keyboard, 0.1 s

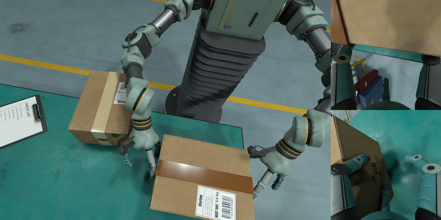R -15 577 121, 10 81 -58, -39 57 72, 95, tips 0 -55 147, 49 28 146, -48 27 147. L 366 585 74, -25 87 -43, -36 32 88, 142, tips 0 80 147, 70 -42 147, -71 -41 146. Camera 1523, 8 86 51, 100 -9 0

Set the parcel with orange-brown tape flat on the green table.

R> d3 r2 w21 z16 L> d3 r2 w20
